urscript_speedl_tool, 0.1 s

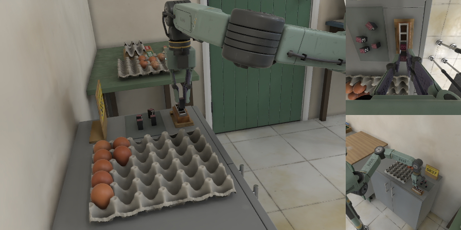R -3 341 904, -4 100 -1, 99 4 16, 16. Base. Camera 435, -4 41 91, 100 9 0

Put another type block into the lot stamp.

speedl(in_tool([-0.001, 0.001, 0.032, 0.00, 0.00, 0.00]), a=5)
rq_move(228)
set_base([0.000, 0.000, 0.00])
